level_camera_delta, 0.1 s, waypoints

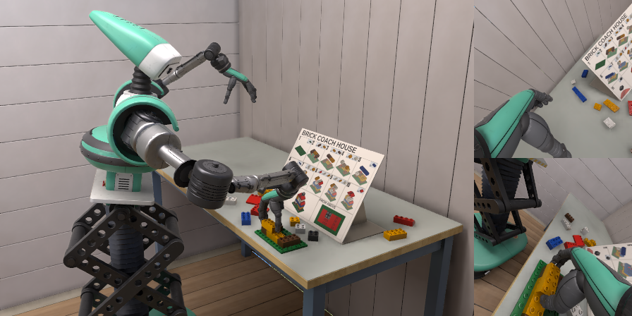R 100 622 1300, 0 100 0, -47 0 88, 58, tips 15 10 124, 24 83 125, 6 83 125, -10 43 56, -22 42 51. L 7 314 1802, 0 100 0, -97 0 -23, 96, tips 15 12 123, 21 -106 124, 4 -106 125, -13 -107 122, -28 -104 102. Base. Camera 1426, 0 30 96, 100 1 0

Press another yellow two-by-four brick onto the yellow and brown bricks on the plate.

R500502500500500501485t502533494i499484498m499485496r500500500l500500500 L500499500500501500500 B500500500
